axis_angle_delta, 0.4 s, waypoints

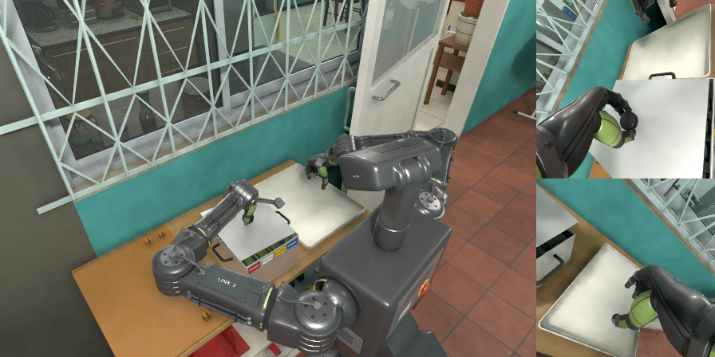R 447 -319 213, -2 0 -100, 99 -12 -2, 38, tips 15 10 125, 15 83 125, 6 44 74, -10 40 66, -21 39 60. L 494 -22 212, 13 7 -99, -60 80 -2, 30, tips 14 -24 124, 24 -69 125, 6 -69 125, -10 -43 56, -22 -41 51. Base. Camera -184 574 1089, 55 -56 -62, -72 -70 -1

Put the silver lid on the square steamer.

right position: 0.0 0.0 -0.1; rotation: -0.83 0.54 0.15 0.1; gripper: 3.8; thumb: 0.0 0.0 0.0; index: 0.0 0.0 0.0; middle: 0.0 0.0 -0.1; ring: 0.0 0.0 0.0; little: 0.0 0.0 0.0
left position: -0.9 -0.7 -0.9; gripper: 1.5; thumb: 0.2 -1.6 -0.4; index: -0.1 0.9 -0.2; middle: -0.1 0.8 -0.3; ring: 0.0 0.0 0.0; little: 0.1 0.0 0.1
base: 0.0 0.0 0.0
